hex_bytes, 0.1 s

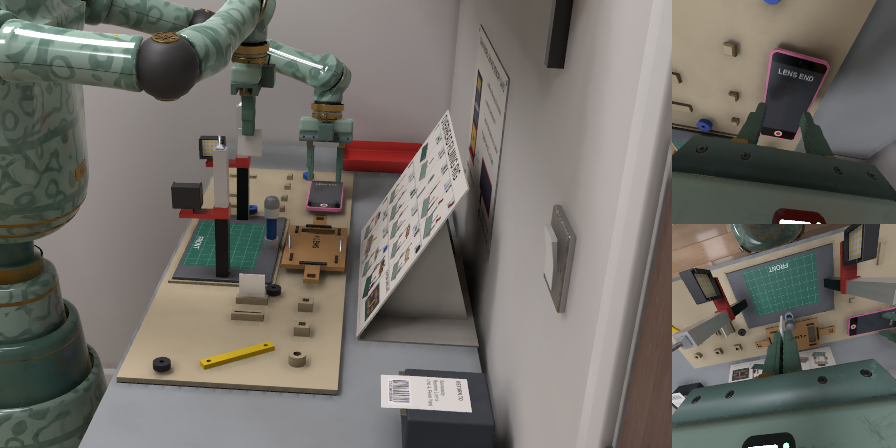R -133 490 1567, 0 100 0, 5 0 100, 2. L 4 677 1849, -1 98 -21, 100 0 -4, 48. Base. Camera 741, 2 39 92, 100 -4 0

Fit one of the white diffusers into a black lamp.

8928FD7EE800800800FFF80080080080080080090E800800800
